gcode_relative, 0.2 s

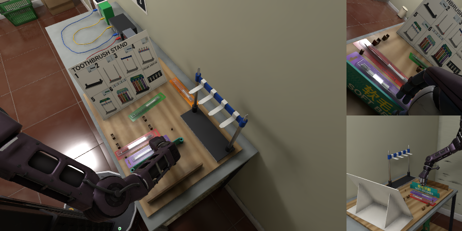R 279 -404 86, 0 0 -100, 65 76 0, 17, tips 12 24 105, 20 54 106, 5 55 106, -8 34 55, -18 32 50. Base. Camera 14 -584 893, 49 17 -86, 27 -96 -4

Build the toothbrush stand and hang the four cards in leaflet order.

G91 G1 X0.0 Y-0.2 Z-11.0 A0.0 B0.0 C0.0 S6.0
M100 (thumb) 0.1 4.8 -1.0
M100 (index) 0.0 -5.2 -0.9
M100 (middle) 0.0 -5.1 -0.9
